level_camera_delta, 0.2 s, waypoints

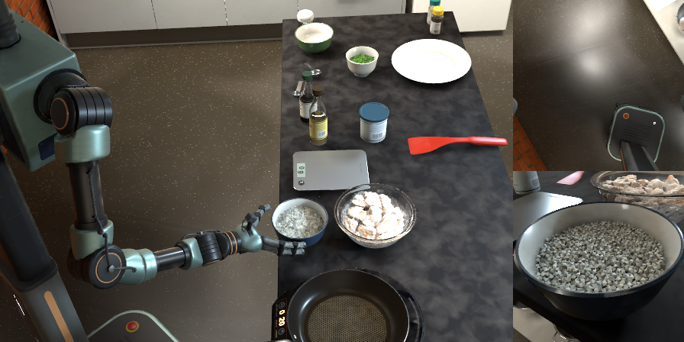R -28 1331 1200, 84 25 48, 50 0 -87, 126, tips 0 -87 137, 12 86 139, -12 85 139. L -611 833 1673, 19 91 38, 81 7 -59, 126, tips 0 75 145, 12 -74 147, -12 -74 147. Camera 1396, -5 68 73, 100 8 0

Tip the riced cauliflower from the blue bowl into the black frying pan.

R518519512499502501500t500499500i500502499m500502499 L501500501
